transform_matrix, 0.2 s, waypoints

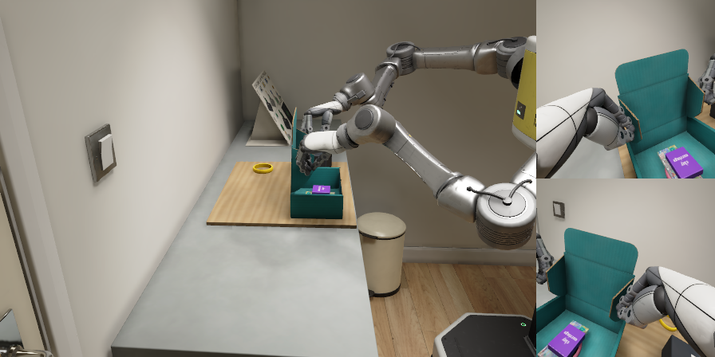R 719 -73 1022, 20 43 -88, 97 5 25, 0, tips 18 46 133, 25 55 136, 6 53 135, -11 55 131. L 719 132 1021, 21 -43 -88, -97 4 -25, 0, tips 18 -45 134, 25 -55 135, 7 -54 135, -11 -55 131. Base. Camera 696 1271 1449, 11 -92 -38, -99 -11 -3
right matrix: -0.147 0.968 0.203 0.719 0.902 0.047 0.428 -0.073 0.405 0.247 -0.881 1.022; gripper: 0.000; thumb: 0.018 0.046 0.133; index: 0.025 0.055 0.136; middle: 0.006 0.053 0.135; ring: -0.011 0.055 0.131
left matrix: -0.146 -0.967 0.209 0.719 -0.900 0.042 -0.434 0.132 0.410 -0.251 -0.877 1.021; gripper: 0.000; thumb: 0.018 -0.045 0.134; index: 0.025 -0.055 0.135; middle: 0.007 -0.054 0.135; ring: -0.011 -0.055 0.131
base: 0.000 0.000 0.000

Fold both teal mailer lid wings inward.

right matrix: -0.185 0.963 0.198 0.723 0.893 0.080 0.443 -0.062 0.410 0.259 -0.874 1.022; thumb: 0.019 0.057 0.129; index: 0.023 0.046 0.132; middle: 0.006 0.051 0.134; ring: -0.011 0.056 0.131
left matrix: -0.180 -0.962 0.206 0.723 -0.895 0.073 -0.441 0.120 0.409 -0.264 -0.874 1.021; thumb: 0.019 -0.060 0.129; index: 0.023 -0.047 0.133; middle: 0.007 -0.051 0.133; ring: -0.011 -0.056 0.131
